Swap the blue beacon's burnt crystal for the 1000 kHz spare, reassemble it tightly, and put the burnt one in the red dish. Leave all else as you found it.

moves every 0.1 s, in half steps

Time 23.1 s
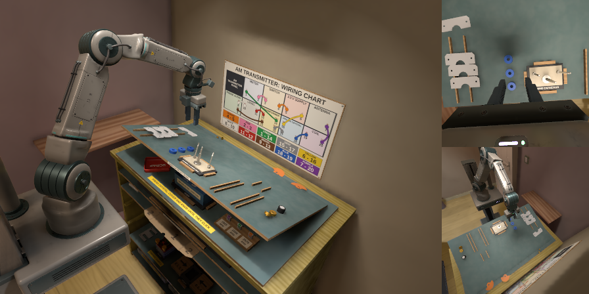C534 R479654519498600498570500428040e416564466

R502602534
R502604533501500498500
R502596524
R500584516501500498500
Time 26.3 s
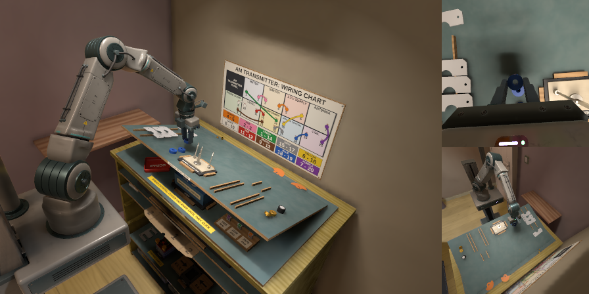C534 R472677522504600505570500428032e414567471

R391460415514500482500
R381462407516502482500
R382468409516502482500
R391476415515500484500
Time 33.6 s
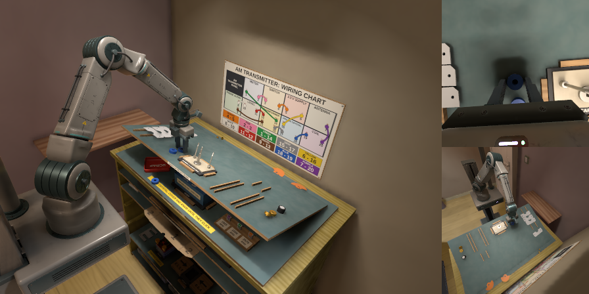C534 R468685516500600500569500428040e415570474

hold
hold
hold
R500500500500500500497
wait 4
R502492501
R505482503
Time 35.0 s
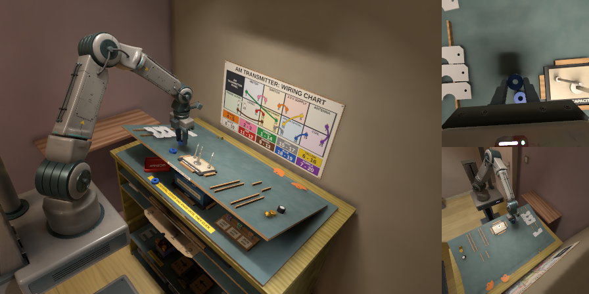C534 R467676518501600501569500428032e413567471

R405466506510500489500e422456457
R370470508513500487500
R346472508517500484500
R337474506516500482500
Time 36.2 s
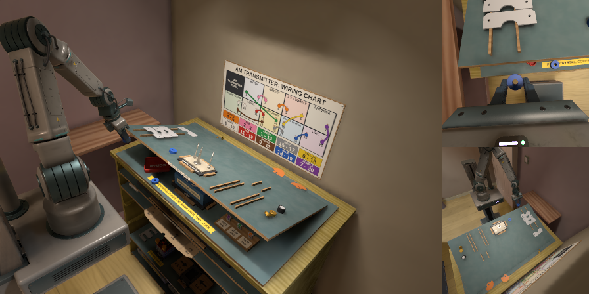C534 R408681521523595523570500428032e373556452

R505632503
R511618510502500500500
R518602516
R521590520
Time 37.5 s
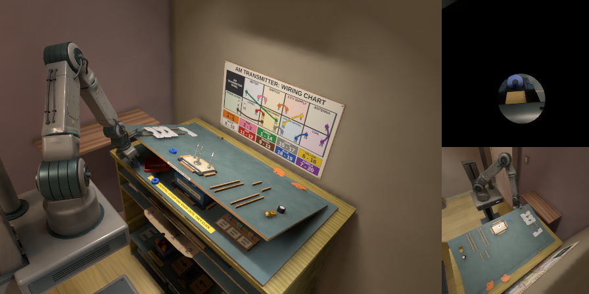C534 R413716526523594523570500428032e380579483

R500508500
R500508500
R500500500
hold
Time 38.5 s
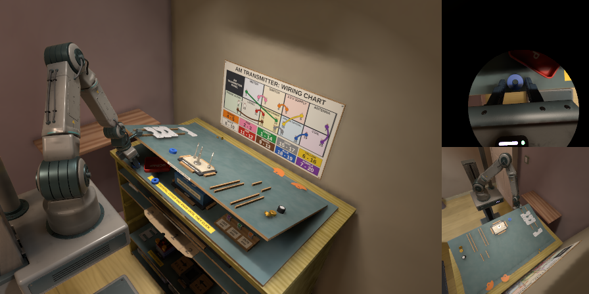C534 R413717526523594523570500428042e380580483

hold
hold
hold
hold
R494476493
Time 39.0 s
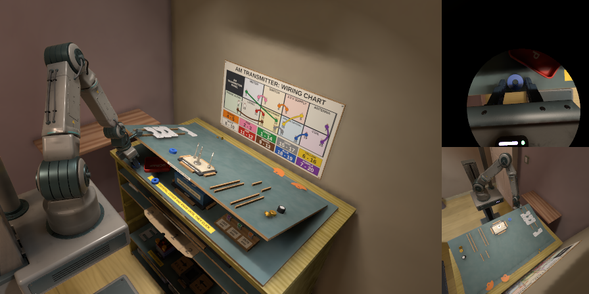C534 R413716526523594523570500428040e380580483

R487448487
R481426480
R478416478
R481406480
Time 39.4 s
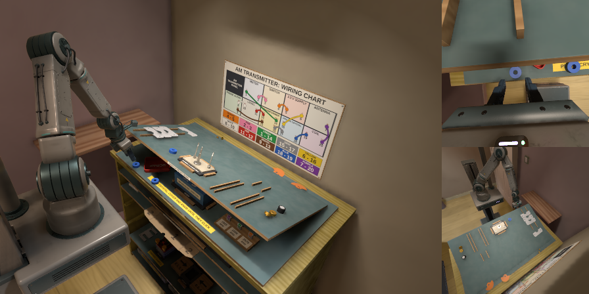C534 R409701522523594523570500428040e375570472

R484396483
R490380492498500500500
R498368499
R505376503
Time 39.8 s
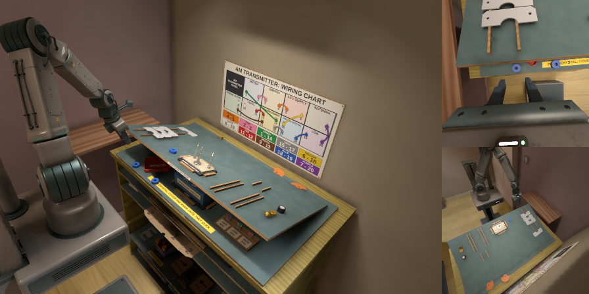C534 R408676521523595523570500428040e372557453

R511402502
R539446499497500503500
R572484493492500508500
R611506482487500513500e563502532
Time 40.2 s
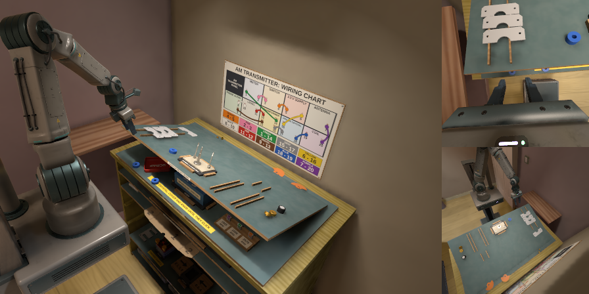C534 R418666519520596519570500428040e380552445

R632510475483500516500
R647512471482500519500
R661516468480500519500
R655520468482500519500
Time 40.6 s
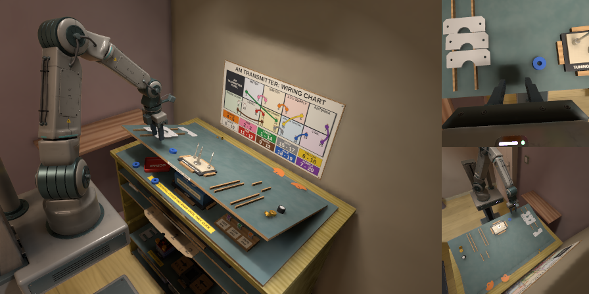C534 R448669513506600506569500428040e396555456

R623522471485500516500
R577526478490500511500
R529534483
R502534489
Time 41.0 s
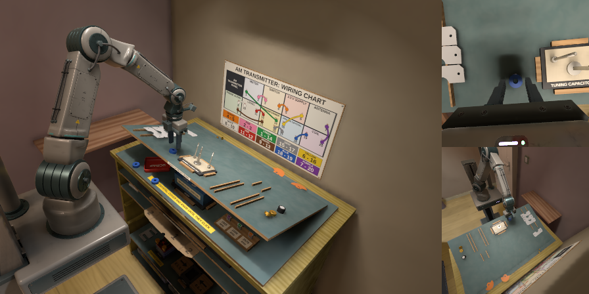C534 R461676509499600500569500428040e408561464

R495520495
hold
hold
hold
R497504497
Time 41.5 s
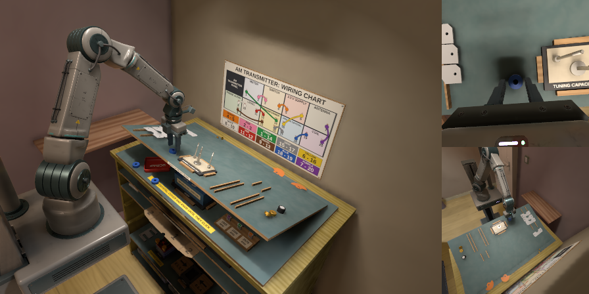C534 R461677508500600500569500428040e408562465

R494510493
R492516494
R495516495
R497514497
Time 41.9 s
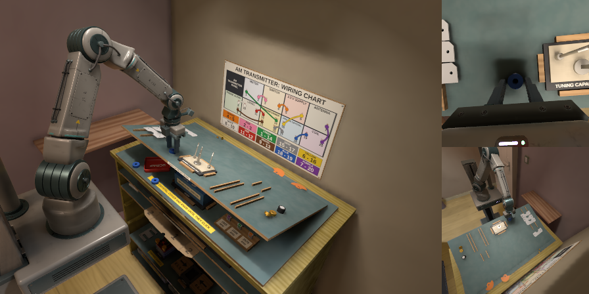C534 R460680507500600500569500428040e409562466

hold
R500504500
hold
R500500500500500500489
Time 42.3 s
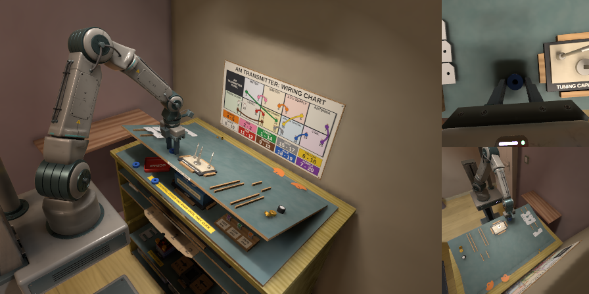C534 R460681507500600500569500428040e409562466

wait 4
R500500500500500500497
R500500500500500500497
R500500500500500500497
R500500500500500500497
R500496500500500500497
R502488501500500500497
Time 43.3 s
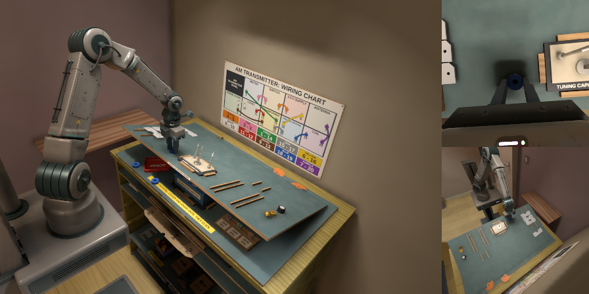C534 R459681507500600500569500428032e409562466

R507474504500500500497
R511458510500500500497
R497454515501500498497e480488486
R468464520505500495500
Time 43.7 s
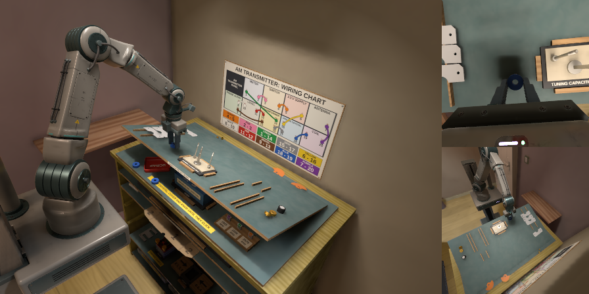C534 R461674509500600500569500428032e407560463

R422474529508500492500
R384480540511500487500
R353480549515500484500
R334484556517500484500
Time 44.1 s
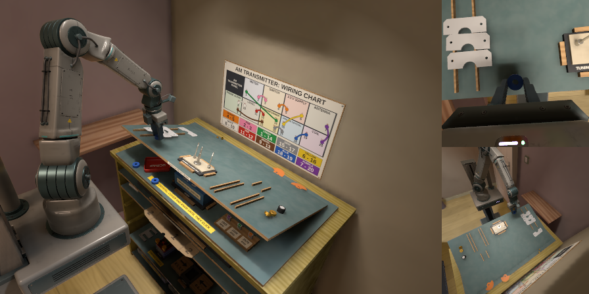C534 R439669517509599508569499428032e394555456

R332486554517500484500e399492464
R340488552517500484500e395504473
R364490542515500486500
R398494530512500489500
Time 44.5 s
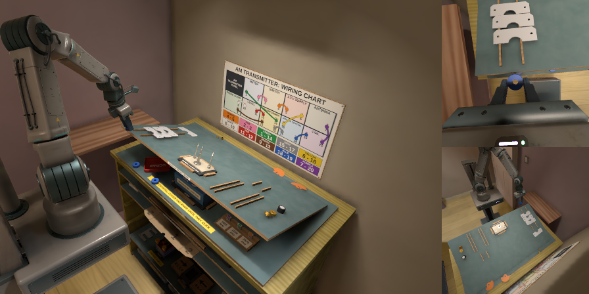C534 R407666528521596519569500428032e374555450

R438518515507500494500
R470554505
R491594498
R500624498
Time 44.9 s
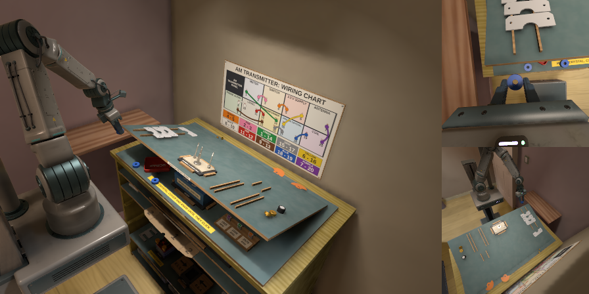C534 R399676530523595522569500428032e366560455

R502632501
R508622508500500500497
R516606515
R521594518
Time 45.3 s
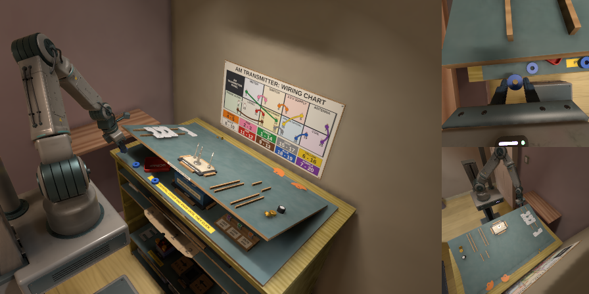C534 R401701531524595522569499428032e366573472

R521580520
R519564518
R513542511
R505518505
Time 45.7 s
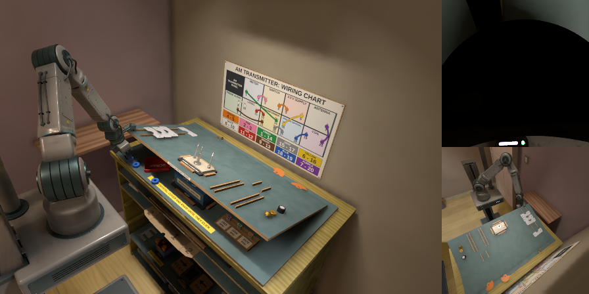C534 R404715534523595522569500428032e370582483

hold
R500498498
R500500498
R500502500
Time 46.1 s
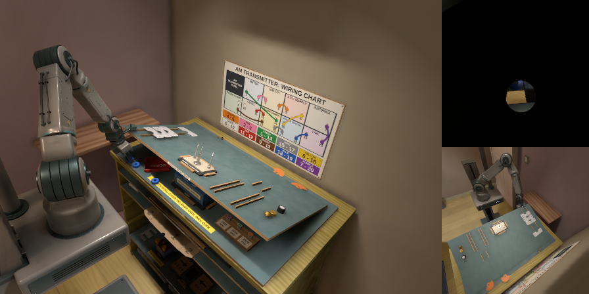C534 R405716534523595522569500428032e371583483

R500506500
R500508500
R500508500
R500500500
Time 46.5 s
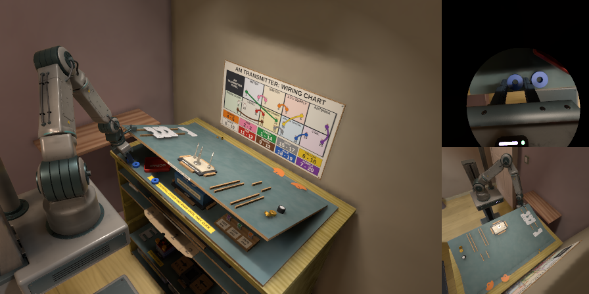C534 R405717534523595522569500428032e371584484

hold
hold
hold
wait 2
R500500498500500500508
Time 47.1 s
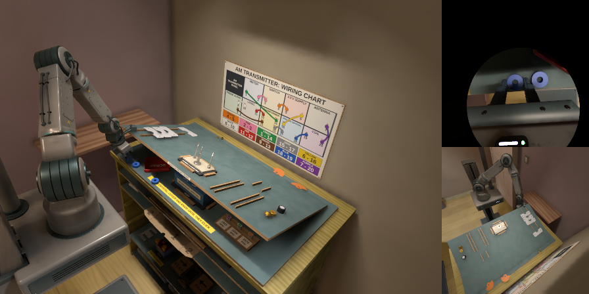C534 R404717534523595522569500428032e371583483

hold
hold
hold
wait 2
R495476495
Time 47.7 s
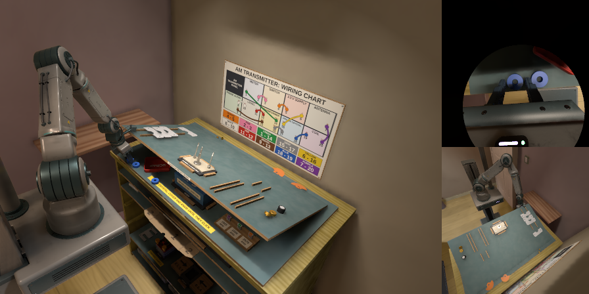C534 R404717534523595522569500428040e371583483

R489448488500500500495
R481424482
R478416478
R481406480
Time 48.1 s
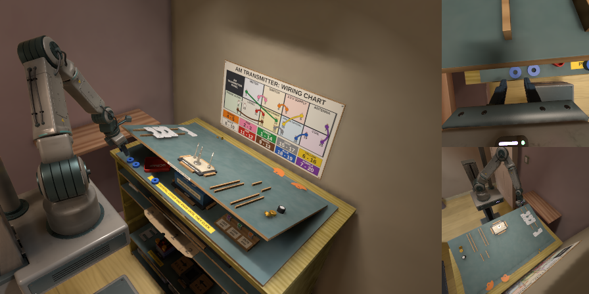C534 R401701531523595522570500428035e367574474

R484396483
R492384492
R500376498
R505380503
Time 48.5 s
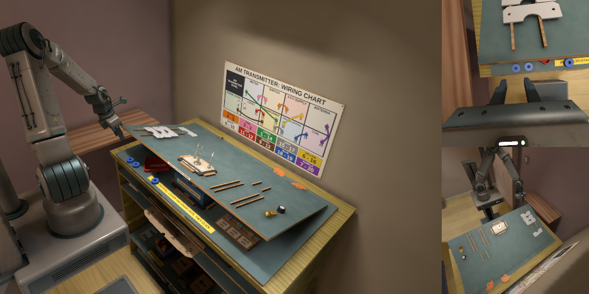C534 R399677529523595522569500428035e366561457

R509392502
R521418495
R541440484498500500500
R573454468497500503500
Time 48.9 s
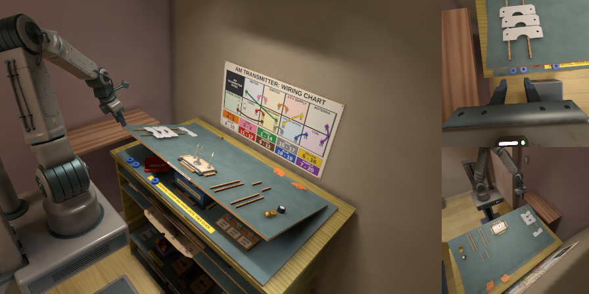C534 R405661527523595522569500428035e371554446

R602458453497500503500
R625462438497500505500
R639468428495500505500
R647474424495500505500e564484468
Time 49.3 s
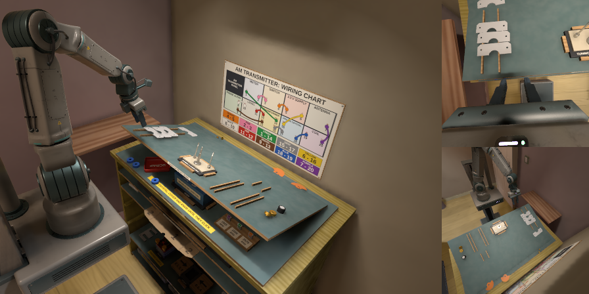C534 R431653514519596519569500428035e387548438

R648478424495500505500
R641484426495500503500
R633490429495500503500
R619496439495500503500
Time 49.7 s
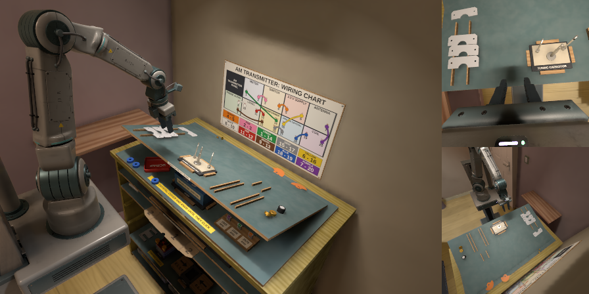C534 R459650499516598516569500428035e397547435

R608498444495500503500
R602500445495500503500
R600500446495500503500
R598500446495500503500
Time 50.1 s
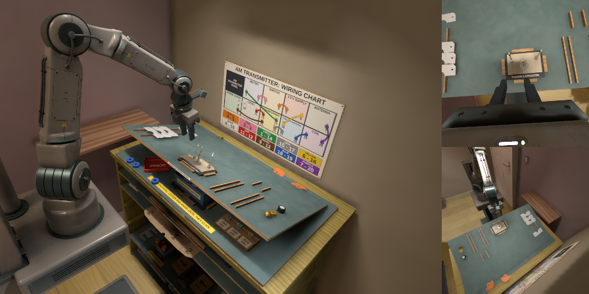C534 R480650488512599512569500428035e405549441

R597500448497500503500e546520538
R596500446497500503500
R596500446497500503500
R596500446495500503500
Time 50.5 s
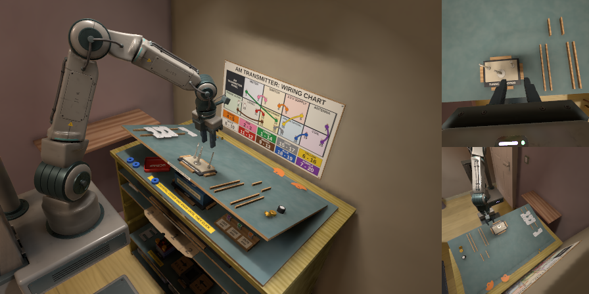C534 R500651476509599509570500428035e416553448

R596500446495500503500
R600504446497500503500
R606512442497500503500e587546521
R615522438497500503500e599558520
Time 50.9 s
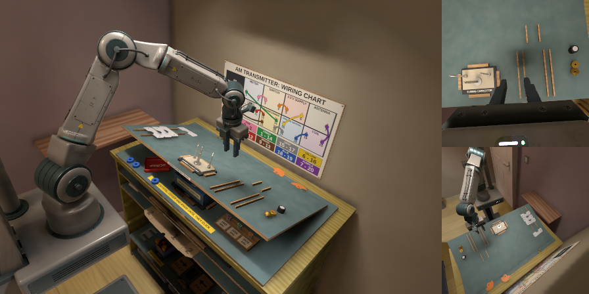C534 R520652465506600506570500428035e432561453

R621532437495500503500
R624542434495500503500
R622550432495500503500
R616556436497500503500
